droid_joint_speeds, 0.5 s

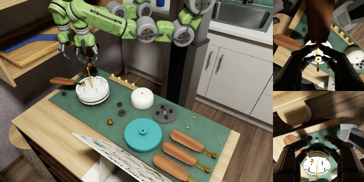R joints 4 3 84 27 119 149 -68, 555 -230 173, 0 0 -100, -100 -6 0, 31, tips 18 -23 147, 18 24 147, -18 23 146, -18 -24 147. L joints -30 19 69 30 108 163 103, 522 -66 210, -1 -2 -100, -82 57 0, 0, tips 19 7 146, 18 -9 147, -18 -16 146, -18 16 146. Torso joints 734. Base. Camera 812 760 786, -41 -59 -69, -81 59 -3

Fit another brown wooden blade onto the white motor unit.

[0.00, 0.00, 0.00, 0.00, 0.00, 0.00, 0.00, 0.75, 0.000, 0.000, 0.000, 0.000, 0.000, 0.000, 0.000, 0.000, 0.000, 0.000, 0.000, 0.000, -0.03, -0.04, -0.57, 0.51, 0.26, -0.29, 0.26, 1.00, 0.000, 0.000, 0.000, 0.001, -0.001, 0.002, 0.000, 0.000, 0.000, 0.002, -0.001, -0.001, 0.000, 0.000, 0.000, 0.000]
